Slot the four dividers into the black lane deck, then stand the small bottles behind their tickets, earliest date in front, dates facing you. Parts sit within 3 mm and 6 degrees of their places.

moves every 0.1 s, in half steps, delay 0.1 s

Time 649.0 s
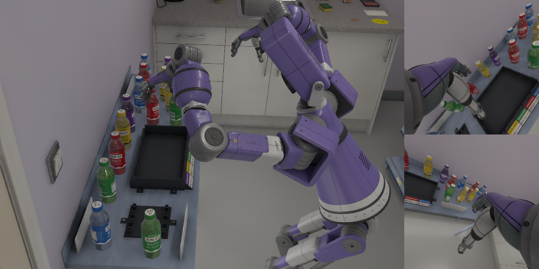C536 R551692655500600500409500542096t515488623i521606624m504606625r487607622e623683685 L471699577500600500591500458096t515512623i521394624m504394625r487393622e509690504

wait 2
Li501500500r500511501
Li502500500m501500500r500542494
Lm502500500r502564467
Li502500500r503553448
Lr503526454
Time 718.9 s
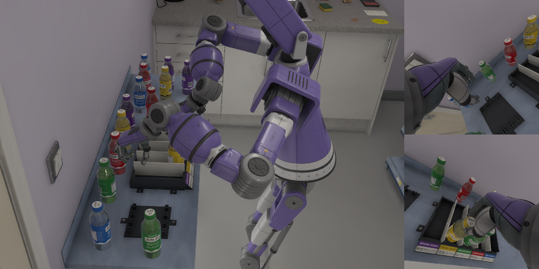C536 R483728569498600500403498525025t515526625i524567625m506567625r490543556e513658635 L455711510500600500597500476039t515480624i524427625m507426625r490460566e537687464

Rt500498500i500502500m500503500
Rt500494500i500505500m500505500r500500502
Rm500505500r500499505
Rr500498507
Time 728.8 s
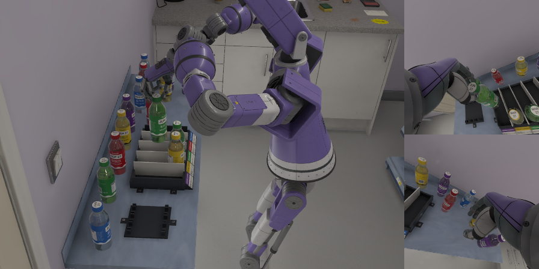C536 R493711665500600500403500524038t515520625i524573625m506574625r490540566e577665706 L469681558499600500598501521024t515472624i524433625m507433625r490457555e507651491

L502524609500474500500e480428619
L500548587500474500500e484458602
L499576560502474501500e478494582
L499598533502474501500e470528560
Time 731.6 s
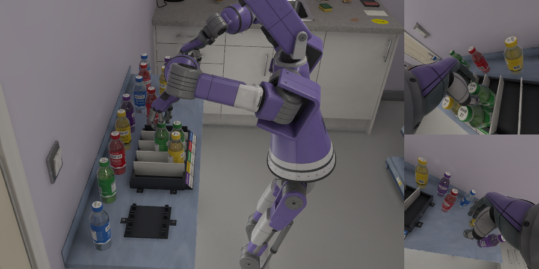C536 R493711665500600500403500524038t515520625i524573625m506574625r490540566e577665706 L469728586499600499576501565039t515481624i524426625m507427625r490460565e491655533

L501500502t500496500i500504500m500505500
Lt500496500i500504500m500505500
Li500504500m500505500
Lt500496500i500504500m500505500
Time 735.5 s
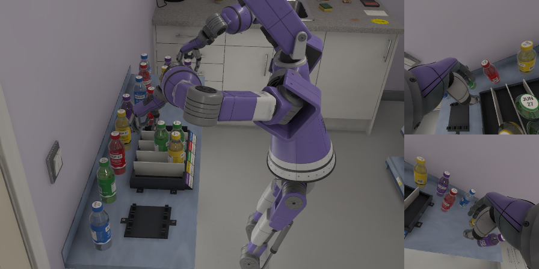C536 R493711667500600500403500526038t515520625i524573625m506574625r490540566e578665706 L457716556500600500598500520039t515480625i524426626m506426625r490460566e507653490

R497514588500538500500 L535490383500546500500e625574386
R494518611502550499500 L546488386500546500500e634586406
R496522623502556499500 L557490389499546498500
R495522628502558501500 L564492392498548499500
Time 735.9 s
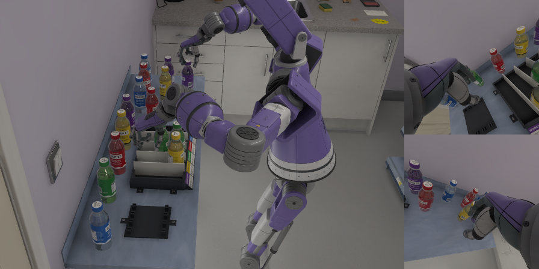C536 R492714685500600500414500552038t515520625i524573625m506574625r490540566e581667707 L465713530499600501599501485039t515480625i524426626m506426625r490460566e534669465

R495526619502554501500 L565494402498544499500
R495526605502548501500e483502498 L562494413499540498500
R495524582502538501500e481496497 L550496433499532498500
R495518553502526501500 L534500456498520499500e536532503
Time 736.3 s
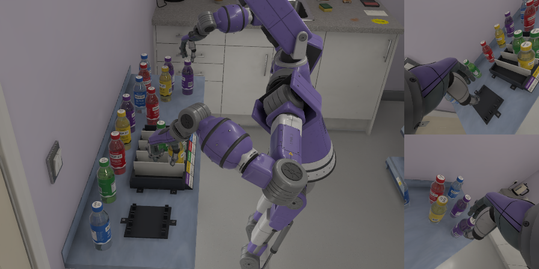C536 R491719708500600500439500579038t515520625i524573625m506574625r490540566e580669707 L477711511499600500590501456039t515480625i524426626m506426625r490460566e559688459

R497512528502514499500 L520500476498512499500e516520504
R499508511502506499500 L508502490
hold
L500502500
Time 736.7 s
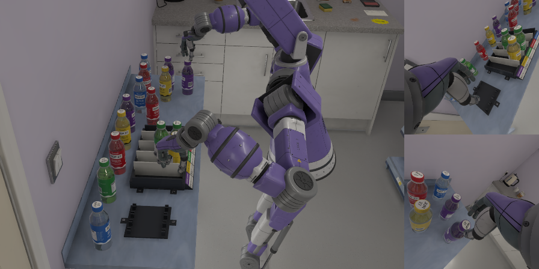C536 R490722718499600501453499588038t515520625i524573625m506574625r490540566e578669707 L484711503499600500583501444039t515480625i524426626m506426625r490460566e564693460

hold
hold
R500508500
R499518498
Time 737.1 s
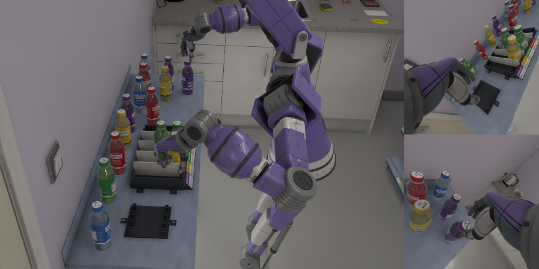C536 R490723718499600502453498588038t515520625i524573625m506574625r490540566e578669707 L484711503500600500583500444039t515480625i524426626m506426625r490460566e564693460

R499524498
R499526498t500504500i499497500m500497500
R500520500t500506500i499495500m500495500
R500514500i500495500m500495500
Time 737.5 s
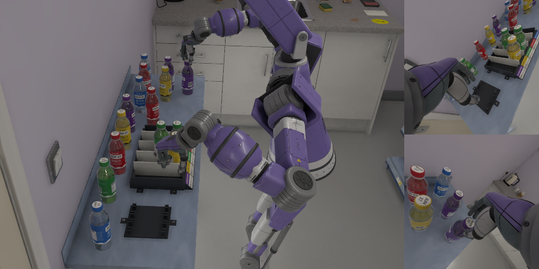C536 R490728718499600502453498588036t515522625i524572625m506573625r490540566e577670707 L484711503500600500583500444039t515480625i524426626m506426625r490460566e564693460

R500508500t500505500i500495500m500495500
Rt500505500i500495500m500495500
R500502500t500505500i500499500m500498500
Rt500507498i499496499m500497499
Rt501515495i499493498m500494497r500500497
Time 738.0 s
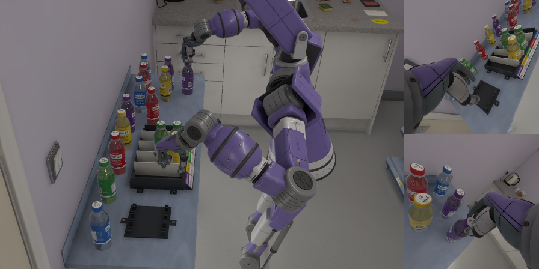C536 R490729718499600502453498588026t515527625i524568626m506568626r490540566e577671707 L484711503500600500583500444039t515480625i524426626m506426625r490460566e564693460

Rt502521493i498488497m499489496
Rr500500497
Rr500500497
Rt502521493
R500498500r500500497
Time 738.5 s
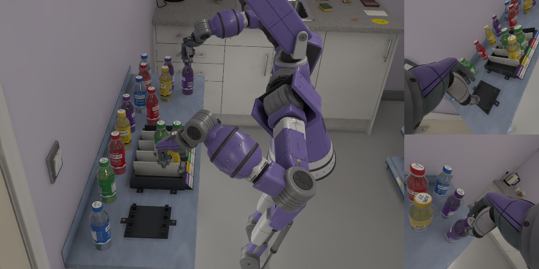C536 R490729718499600502453498588023t515528624i523567626m506567625r490540562e577671707 L484711503500600500583500444039t515480625i524426626m506426625r490460566e564693460

R500492500
R500482494500498500500r500501497
R499470482500494500500
R498460463500486500500
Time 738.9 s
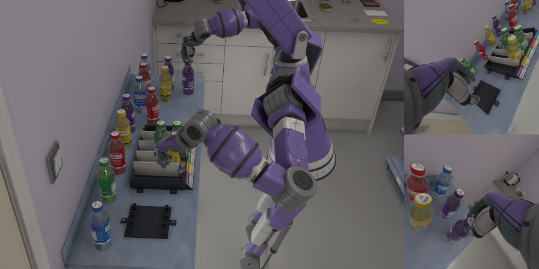C536 R490728717499600502452498588023t515528624i523567626m505567625r490540559e577670707 L484711503500600500583500444039t515480625i524426626m506426625r490460566e564693460

R495452443500478500500i499488496r500501498
R494450423498470501500
R495448404498462501500
R496448391500458500500t501520494r500502499e495476497
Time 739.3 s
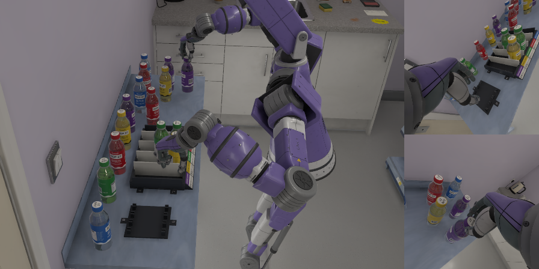C536 R489719706499600501439498579023t515528624i524567625m505567625r490542556e578669707 L484711503500600500583500444039t515480625i524426626m506426625r490460566e564693460

R493448388500456500500
R492450386499454498500
R492452386499456498500
R491450382498454501500
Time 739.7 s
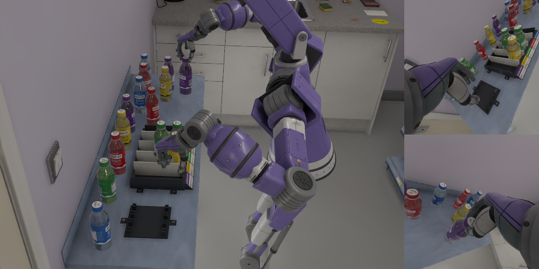C536 R489708682499600501417498556023t515528624i524566625m505567625r490543555e576664706 L484711503500600500583500444039t515480625i524426626m506426625r490460566e564693460

R492452386498456501500e463468485
R494452386498456501500e457464480
R495452388498456499500e455462477
R493452388498456499500e451462472
